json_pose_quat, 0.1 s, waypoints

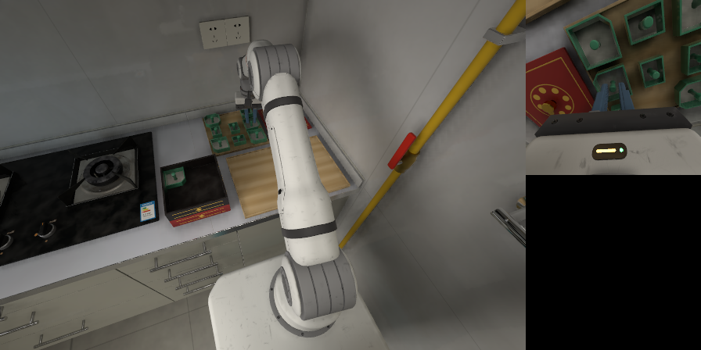R 738 -77 43, 0 0 -100, 26 97 0, 19. Base. Camera -6 126 688, 57 -19 -80, -32 -95 0
{"arm": {"position": [0.738, -0.077, 0.043], "rotation": [0.001, 0.130, 0.991, 0.001], "gripper": 0.019}, "base": [0.000, 0.000, 0.000]}

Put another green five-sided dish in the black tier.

{"arm": {"rotation": [0.002, 0.126, 0.992, 0.001], "gripper": 0.007}}
